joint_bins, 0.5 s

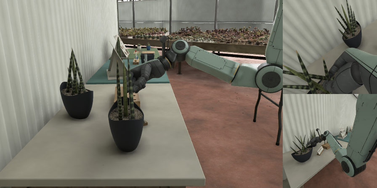R joints 10 1 109 42 -69 36, 609 104 196, 16 87 -47, 92 -30 -24, 0, tips 22 45 148, 22 70 150, 9 54 76, -14 51 67. Torso joints 765. Base. Camera 360 927 437, 24 -93 -29, -97 -24 -2

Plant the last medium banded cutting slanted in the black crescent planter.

129 128 129 128 127 128 32 127 118 128 126 139 128 128 126 134 128 128 132 128 128 128 128
